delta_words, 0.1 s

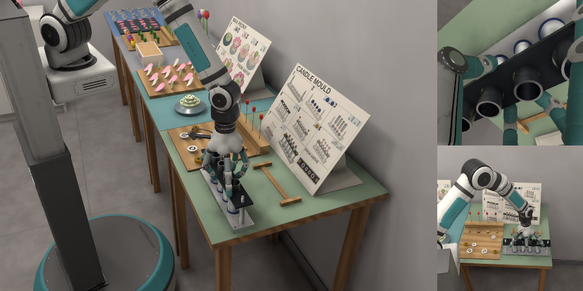R 18 707 894, 1 100 -5, 92 1 38, 55, tips 0 -35 147, 98 -34 141, 20 29 147, -20 29 146, -97 -32 141. Camera 799, 0 56 83, 100 0 0

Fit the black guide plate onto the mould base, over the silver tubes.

R down 1 tipaway 0 open 1t500500500i498501502m501500500r499500500l500501501
